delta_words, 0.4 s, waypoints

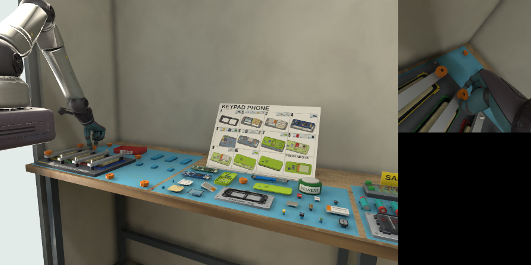R -497 275 1172, -1 100 0, 18 0 98, 10, tips 14 29 124, 16 65 125, 7 44 66, -10 40 59, -21 39 53. Base. Camera 1130, 0 17 99, 100 -2 0

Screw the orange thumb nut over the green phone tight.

R away 1 cw 18 tipright 1 close 10t504528489i505473489m500501496r499502498l500501498 B500500500
